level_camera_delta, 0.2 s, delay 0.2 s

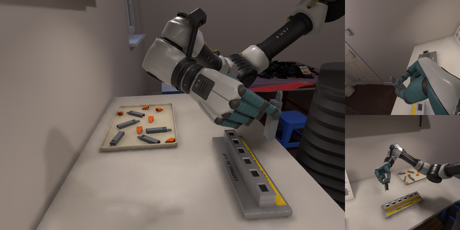R 162 149 315, 90 43 -1, 2 -6 -100, 5, tips 15 32 124, 16 60 126, 7 45 62, -10 43 55, -22 42 51. Base. Camera 366, -2 44 90, 100 4 0

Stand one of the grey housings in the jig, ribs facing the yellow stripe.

R499535499500500500495t501509498i501491497m500500500r500499500l500500500 B500500500
